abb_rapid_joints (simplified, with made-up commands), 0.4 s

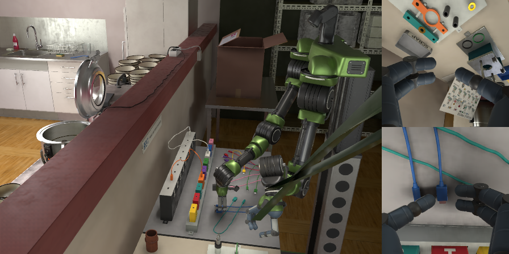R joints -52 36 40 -28 -102 -48, 446 169 32, -1 3 -100, -17 98 3, 26, tips 0 -22 130, 12 21 130, -12 21 131. L joints 62 10 123 -25 -99 -113, 293 657 293, 36 20 -91, -65 75 -9, 25, tips 0 22 129, 12 -20 131, -12 -20 131. Torso joints 717. Base. Camera 360 1651 1097, 15 -91 -39, -99 -17 1
T_ROB_R: MoveAbsJ [-51.8,36.0,40.0,-27.9,-102.3,-48.0], v10, fine, tool0;
T_ROB_R: g_MoveTo 25.7;
T_ROB_R: Set_thumb [0.0,-22.0,129.6];
T_ROB_R: Set_index [11.5,20.7,130.3];
T_ROB_R: Set_middle [-11.5,20.7,130.5];
T_ROB_L: MoveAbsJ [62.3,10.1,123.3,-25.2,-98.8,-113.3], v10, fine, tool0;
T_ROB_L: g_MoveTo 25.0;
T_ROB_L: Set_thumb [0.0,21.7,129.5];
T_ROB_L: Set_index [11.5,-20.4,131.1];
T_ROB_L: Set_middle [-11.5,-20.5,130.8];
Set_torso [716.6];
Set_base [0.0,0.0,0.0];

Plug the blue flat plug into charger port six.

T_ROB_R: MoveAbsJ [-51.7,35.8,39.5,-28.5,-101.5,-47.5], v20, fine, tool0;
T_ROB_R: Set_thumb [0.0,-22.3,129.2];
T_ROB_R: Set_index [11.5,21.1,129.9];
T_ROB_R: Set_middle [-11.5,21.1,130.5];
T_ROB_L: g_MoveTo 24.7;
T_ROB_L: Set_thumb [0.0,21.5,130.2];
T_ROB_L: Set_index [11.5,-20.5,131.0];
T_ROB_L: Set_middle [-11.5,-20.6,130.8];
